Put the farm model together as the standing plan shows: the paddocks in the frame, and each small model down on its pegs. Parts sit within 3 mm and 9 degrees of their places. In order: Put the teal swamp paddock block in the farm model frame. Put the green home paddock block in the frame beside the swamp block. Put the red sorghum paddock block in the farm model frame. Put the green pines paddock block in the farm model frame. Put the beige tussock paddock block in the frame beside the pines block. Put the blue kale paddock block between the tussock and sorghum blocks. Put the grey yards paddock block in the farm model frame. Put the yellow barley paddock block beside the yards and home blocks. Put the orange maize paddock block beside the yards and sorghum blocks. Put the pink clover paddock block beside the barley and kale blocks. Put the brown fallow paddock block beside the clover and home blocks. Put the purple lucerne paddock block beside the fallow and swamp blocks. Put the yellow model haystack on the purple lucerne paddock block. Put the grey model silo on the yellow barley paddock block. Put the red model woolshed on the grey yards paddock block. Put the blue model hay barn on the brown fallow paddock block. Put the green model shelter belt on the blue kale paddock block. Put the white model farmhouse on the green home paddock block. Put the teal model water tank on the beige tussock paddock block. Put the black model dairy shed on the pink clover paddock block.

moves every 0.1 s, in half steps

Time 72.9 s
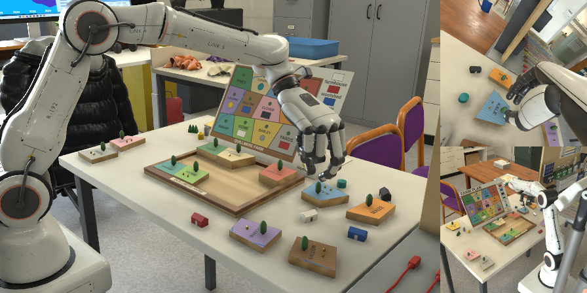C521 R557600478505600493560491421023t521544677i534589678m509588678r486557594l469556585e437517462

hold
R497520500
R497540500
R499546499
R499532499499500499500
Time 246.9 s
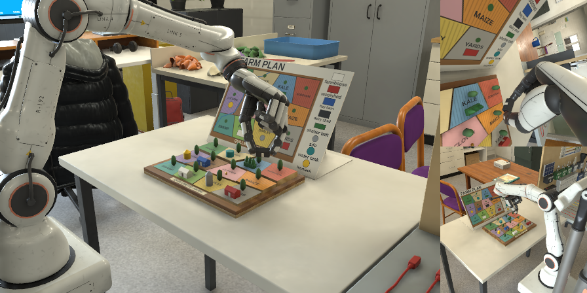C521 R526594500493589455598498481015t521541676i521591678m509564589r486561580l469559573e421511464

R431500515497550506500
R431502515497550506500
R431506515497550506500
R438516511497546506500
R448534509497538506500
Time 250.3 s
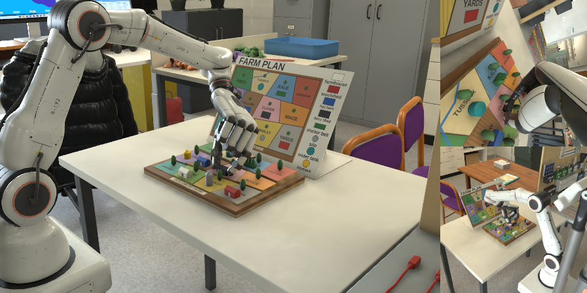C521 R503609505467588466571499430017t521539676i521592678m509564589r486561580l469559573e429517476

Rt500498500i500502500
Rt500498500i500502500
R500494497t500495500i500507500m500499502r500499502l500499502
R500490497t501492500i500509500m500500503r500498506l501498505
R499484499t501494500m499498512r500499504l500499504
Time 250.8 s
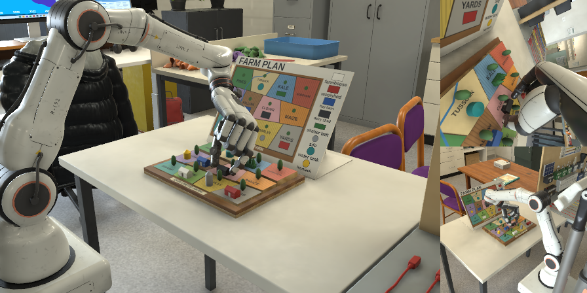C521 R503607505467588466571499430028t521532676i521601678m509563591r486559584l469557576e428517476

R499478499m499499513r500498509l501498507
R499472499
R500464497m500500503r500499507l501499505
R500446497m500500503
R504430496501500499500r500500502l501500502
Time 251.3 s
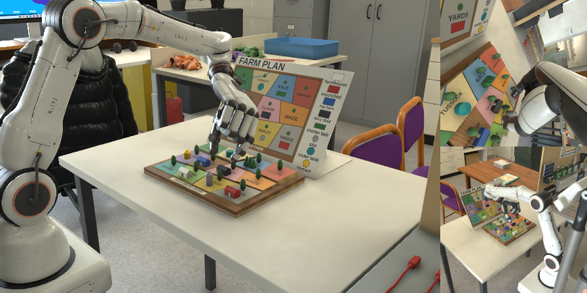C521 R503596505468588466571499430030t521530676i521603678m509561604r486557593l470556583e427516474

R519426485507502493500
R537434469513502487500
R556458457519502482500
R568482447523502478500
R573494443524502473500
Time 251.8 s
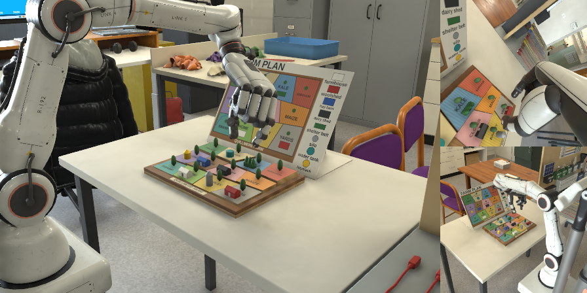C521 R518585496481596481570500428030t521530676i521603678m509561605r486557594l470556584e423512465

R573496446524504473500
R564498451523504475500
R556502457519502476500
R538506471513502482500
R524510482509502489500
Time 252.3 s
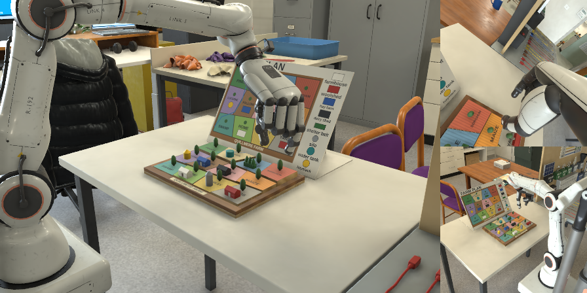C521 R533586486498600499568500427030t521530676i521603678m509561605r486557594l470556584e419509456

R510508490504500493500
hold
hold
hold
hold
Rt500495501i501506501m500500506
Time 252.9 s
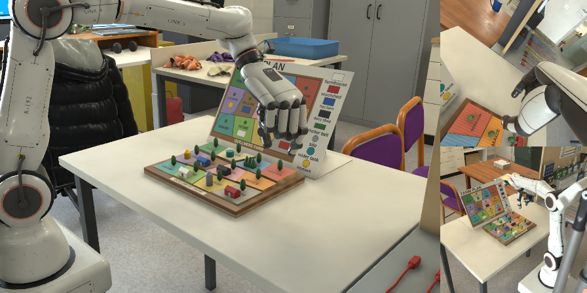C521 R534587485500600500568500427030t521530676i521603678m509561605r486557594l470556584e418509455

Rt499481502i503519502m499505529
Rt500468502i506534501m497535560
Rt501466499i508532499m499568563
Rt501475497i508520498m502578538
Rt500485496i506512497m503552510
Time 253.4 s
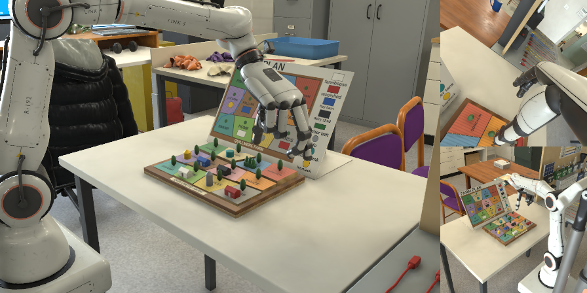C521 R534587485500600500568500427121t522491677i530643679m507625678r486557594l470556584e418509455

Rt500493498i503506498m502524499
hold
hold
R489500511499500499500t500510501i501496500m500493500
R476500524t500516502i501491500m500487501
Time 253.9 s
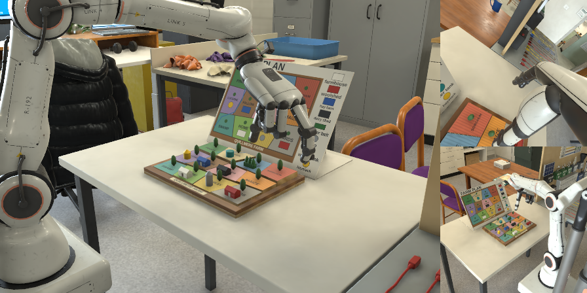C521 R534587486501600500568499427136t522487676i533643679m509647677r486557594l470556584e418509456

R469498528499498499500t500515500i500492499m500487500
R470498527t499512500m500488500
R470500527t499511500i500494499m500488500
R471498528499500499500t500513500i500489500m500488500
R471498528t500512500i500488500m500488500
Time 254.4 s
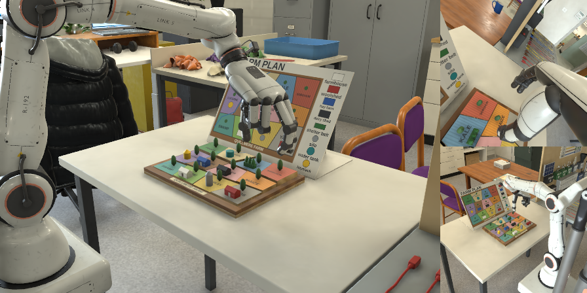C521 R526587494503600498569497427096t521510677i533629678m509626678r486557594l470556584e414508456

R471500525500498500500t500510500i500488500m500488500
R471500525500498500500t500510500i500488500m500488500
R470498527t500509500i500488500m500488500
R470498527499498501500t500509500i500488500m500488500
R471500528497498500500t500508500i500488500m500488500
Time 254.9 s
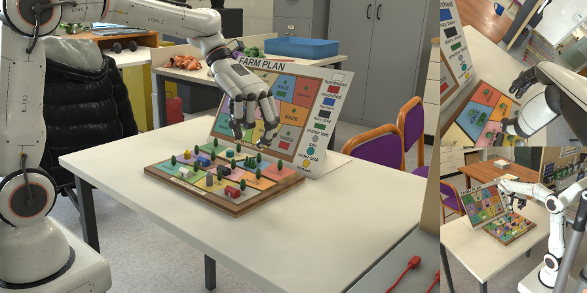C521 R518587502503600497570496428060t521526677i533609678m509606678r486557594l470556584e412508456

R473500527t500509500i500488500m500488500
R471500528t500509500i500488500m500488500
R470500527500498500500t500510500i500488500m500495500
R471498525499498499500t500510500i500495500m500495500
R471498525t500504500i500495500m500497500
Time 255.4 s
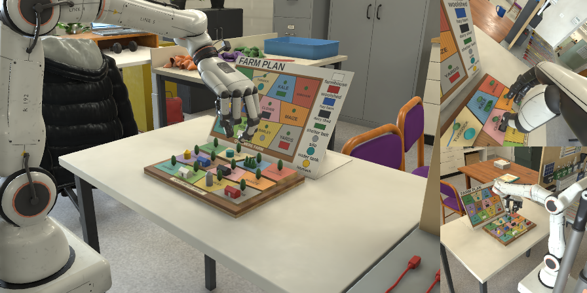C521 R510587509505600495570493429030t521540677i533591678m509592678r486557594l470556584e410508457

R471500528500498500500t500504500
R471500528t501505499i500495499m500497499r500500499
R471498525500500500500t500502500i500499500m500499500r500499500
R471498525499500499500r500500501
R471500525r500500501
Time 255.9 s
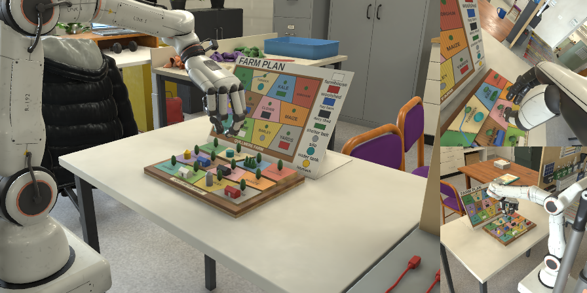C521 R502587517507600495571491430022t522544677i533588678m509588678r486557594l470556584e409508459

R473504527499498501500
R473506527
R474514522500498500500
R477522520
R483530514500500500500
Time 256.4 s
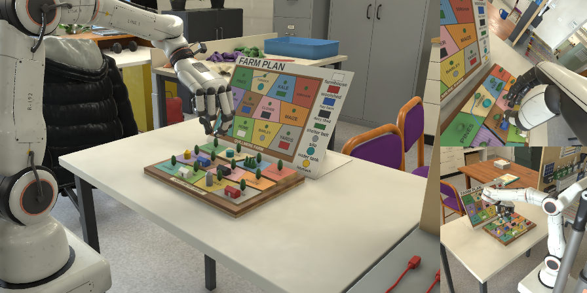C521 R495590524507600494571490431023t521544677i533588678m509588678r486557594l470556584e409508461

R490532510
R496532504500500500500
R497530500
R499518499
hold
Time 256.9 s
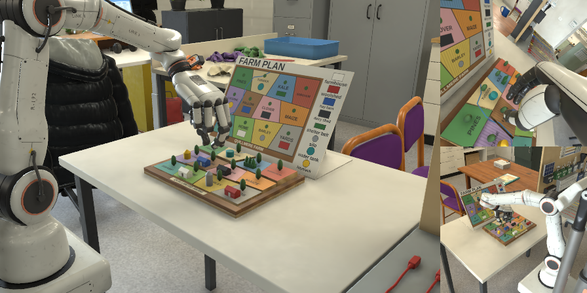C521 R494598526507599493571490431023t521544677i533588678m509588678r486557594l470556584e410509464

hold
R500518497
R501540496501498501500
R501544496
R500532497
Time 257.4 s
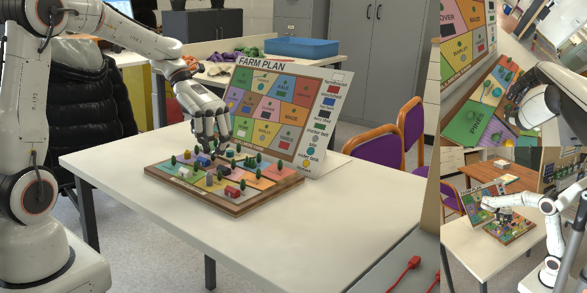C521 R494605525507600494572491431023t521544677i533588678m509588678r486557594l470556584e411509465

R497518497
R499504499
hold
hold
Rt500504500i500497500m500497500
Rt500506500i500494500m500495500
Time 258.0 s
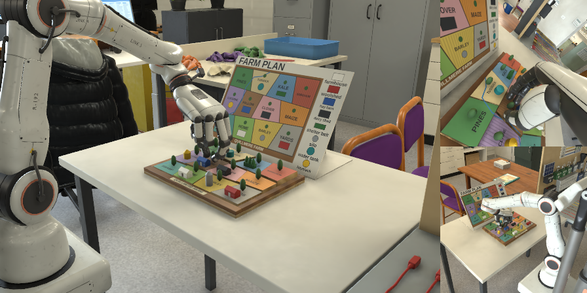C521 R494607525507600494572491431021t521545677i533588678m509588678r486557594l470556584e411510466

Rm500495500
Rt500505500i500494500m500495500
Rt500505500i500494500m500495500
Rt500505500i500494500m500495500
Rt500500499i500493500m500495500
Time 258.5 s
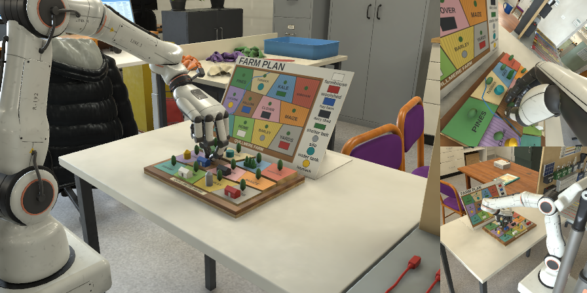C521 R494607526507600494572491431006t522552677i534579679m509579678r486557594l470556584e411510466

Ri500499499m500495500
Rt500505499i499497499m500499499r500500499
Rt501510498i499497498m500499498r500500498l500500499
Rt501514497i499495498m500498498r500500496l500500496
Rt501510497i499495498r500500496l501500496
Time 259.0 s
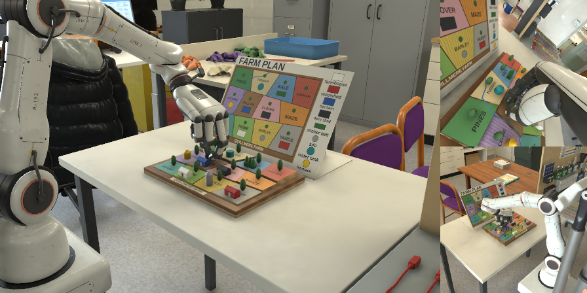C521 R494607525507600494572491431003t521553677i534577678m509578678r486557592l470556583e411510466

Rt501508498r500500496l501501496
Rr500500496l501501496
Rr500500496
Rr500501496l500501497
Rr500501496l500501497
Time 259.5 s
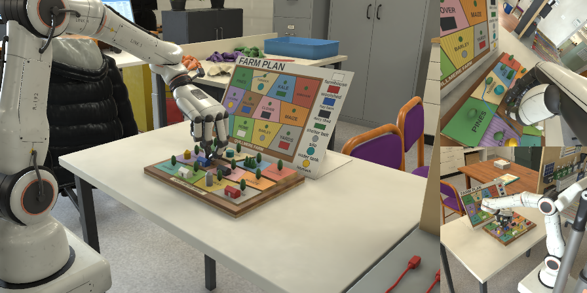C521 R494607525507600494572491431003t521553677i534577678m509578678r486557585l470557577e411510466

hold
Rr499501497l500501497
R500498500500502500500
R499498501
R499498501r500502499
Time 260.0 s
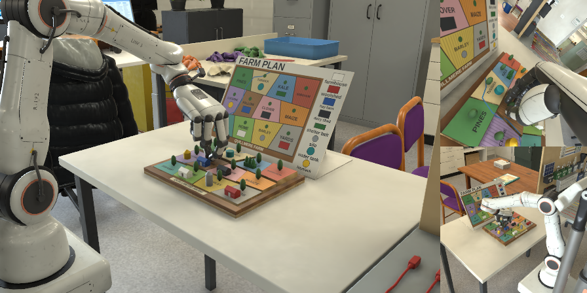C521 R494608526507600494571491431003t521553677i534577678m509578678r486558581l469559573e412510466

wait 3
Rt501504499i499497499m500498499
Rt500501500i500499500m500499500
Rt500499500i500501500m500501500
R499500499t500498500i500502500m500502500
Rt500498500i500503500m500503500
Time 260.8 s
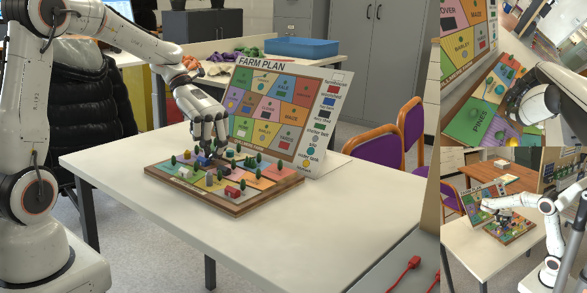C521 R494608526507600494571491431007t521551677i534579679m509580678r486560581l469559573e412510466

Rt500497500i500503500m500503500
Rt500493500i499510500m500508500r500499502l500500503
Rm500508500r500496505l500498504
Rr500498509l501497508
Rr500500506l501498507
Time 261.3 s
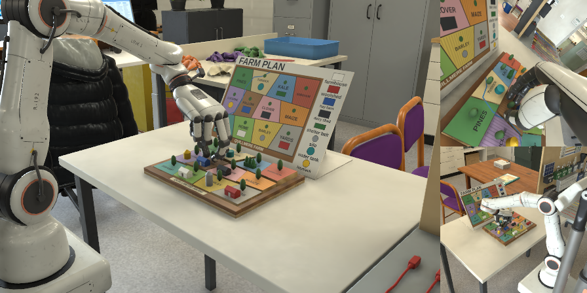C521 R493608526507600494571491431024t521544677i534589679m509589678r486557588l469556579e412510466

Rr500500504l500500504
Rr500500503l500500503
Rr500500503
Rr500500503l501500502
R500496497l501500501
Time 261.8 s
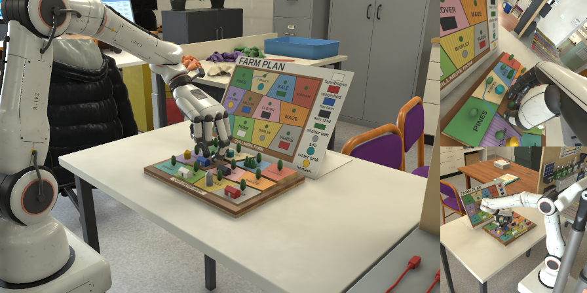C521 R493608526507600494571491431024t521544677i534590679m509589678r486557593l470556584e412510466

hold
R500490500
R500482500
R500472497
R499464496
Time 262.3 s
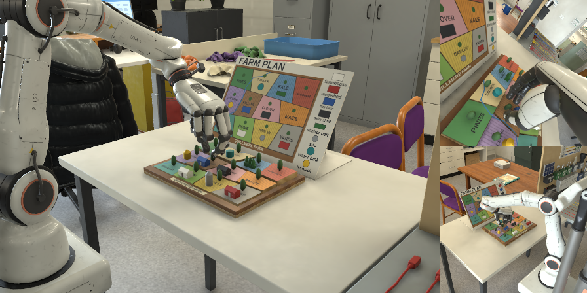C521 R494603526507600494571491431024t521544677i534590679m509589678r486557593l470556584e411509465

R500448497
R503428497
R517424480501500501500
R540438458
R560460438503500503500
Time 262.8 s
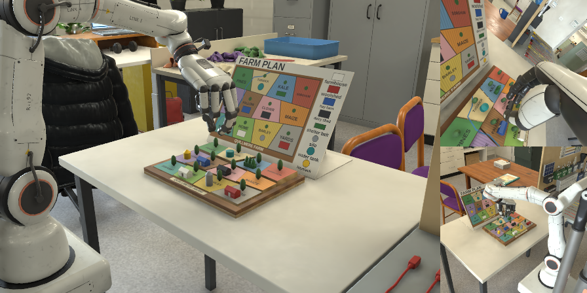C521 R498587522506600495571492431024t521544677i533590679m509589678r486557593l470556584e409508460

R570484429503500503500
R574496424503500503500
R574498424
R573498423503500500500
R572498424503500500500
